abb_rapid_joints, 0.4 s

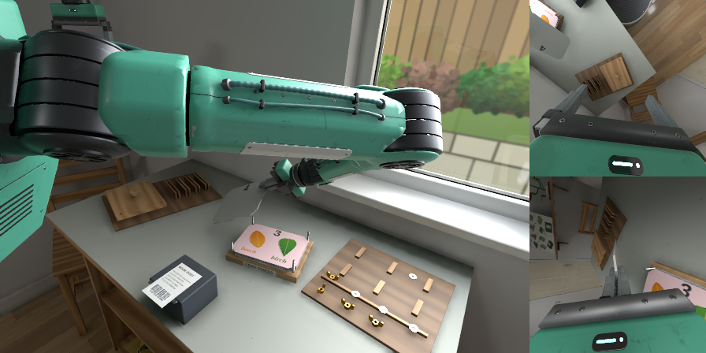R joints 57 79 -90 87 -15 40 -39, 556 -456 178, 46 73 -51, 8 -60 -79, 3. L joints 113 16 -93 80 112 -97 65, 606 19 541, 0 0 -100, 0 100 0, 110. Torso joints 822. Base. Camera -251 -445 614, 90 -1 -45, -1 -100 1
T_ROB_R: MoveAbsJ [56.6,79.2,-90.0,87.5,-15.3,40.4,-39.4], vmax, fine, tool0;
T_ROB_R: g_MoveTo 2.9;
T_ROB_L: MoveAbsJ [113.5,16.4,-92.9,80.2,111.6,-97.4,64.7], vmax, fine, tool0;
T_ROB_L: g_MoveTo 110.0;
Set_torso [821.6];
Set_base [0.0,0.0,0.0];

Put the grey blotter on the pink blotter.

T_ROB_R: MoveAbsJ [47.1,79.1,-90.1,71.4,2.1,67.6,-39.5], vmax, fine, tool0;
T_ROB_R: g_MoveTo 0.0;
T_ROB_L: MoveAbsJ [113.5,16.5,-92.9,80.3,111.6,-97.4,64.7], vmax, fine, tool0;
